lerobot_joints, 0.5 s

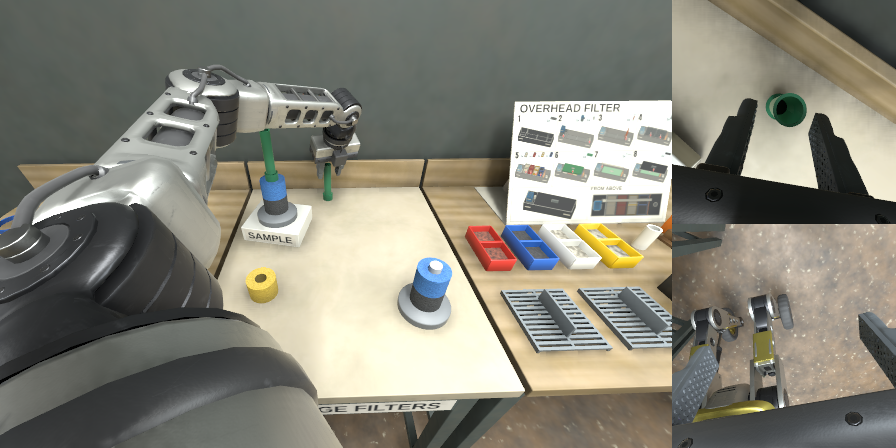R joints -16 125 43 121 -50 90 -131, 315 -252 1110, 0 0 -100, 0 -100 0, 110. L joints 104 66 -120 63 -102 70 -104, 486 623 913, 11 42 -90, 97 -26 0, 42. Torso joints 379. Base. Head 53 38. Camera 92 69 1265, 47 63 -62, 80 -60 0
{"right_j1.pos": -15.7, "right_j2.pos": 125.1, "right_j3.pos": 42.5, "right_j4.pos": 120.6, "right_j5.pos": -49.8, "right_j6.pos": 90.3, "right_j7.pos": -131.2, "right_grip.pos": 100, "left_j1.pos": 104.2, "left_j2.pos": 66.2, "left_j3.pos": -119.6, "left_j4.pos": 63.0, "left_j5.pos": -102.5, "left_j6.pos": 70.3, "left_j7.pos": -104.2, "left_grip.pos": 38, "t1.pos": 379.1, "forward.pos": 0.0, "left.pos": 0.0, "turn_left.pos": 0.0, "pan.pos": 53.0, "tilt.pos": 38.0}

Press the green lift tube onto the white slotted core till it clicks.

{"right_j1.pos": -15.7, "right_j2.pos": 125.0, "right_j3.pos": 42.5, "right_j4.pos": 120.6, "right_j5.pos": -49.8, "right_j6.pos": 90.3, "right_j7.pos": -131.2, "right_grip.pos": 100, "left_j1.pos": 95.8, "left_j2.pos": 62.9, "left_j3.pos": -119.0, "left_j4.pos": 53.9, "left_j5.pos": -98.7, "left_j6.pos": 62.7, "left_j7.pos": -107.5, "left_grip.pos": 38, "t1.pos": 379.2, "forward.pos": -0.1, "left.pos": 0.0, "turn_left.pos": 0.0, "pan.pos": 53.0, "tilt.pos": 38.1}
